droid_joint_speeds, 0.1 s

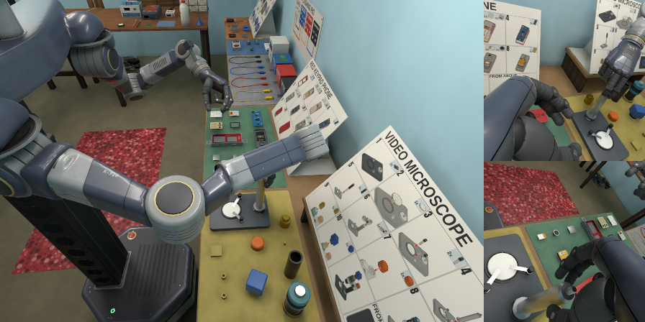R joints 15 84 -83 42 117 -96 -98, 551 -72 164, 0 1 -100, -60 80 1, 32, tips 16 23 124, 24 70 125, 6 70 125, -10 41 66, -21 39 60. L joints -95 -46 111 113 93 -72 27, 425 172 248, -10 -81 -58, -99 12 0, 30, tips 15 -24 124, 24 -69 126, 6 -69 125, -10 -40 66, -22 -39 60. Torso joints 588. Base. Camera 461 -567 739, 5 70 -71, 100 -6 1

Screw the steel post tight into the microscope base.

[-0.04, 0.01, 0.00, -0.08, -0.01, -0.08, -0.13, 0.67, 0.000, 0.000, 0.000, 0.000, 0.000, 0.000, 0.000, 0.000, 0.000, 0.000, 0.000, 0.000, 0.000, 0.000, 0.000, 0.00, 0.00, 0.00, 0.00, -0.01, 0.00, 0.01, 0.69, 0.000, 0.000, 0.000, 0.000, 0.000, 0.000, 0.000, 0.000, 0.000, 0.000, 0.000, 0.000, 0.000, 0.000, 0.000, 0.000, 0.000, 0.000, 0.00]
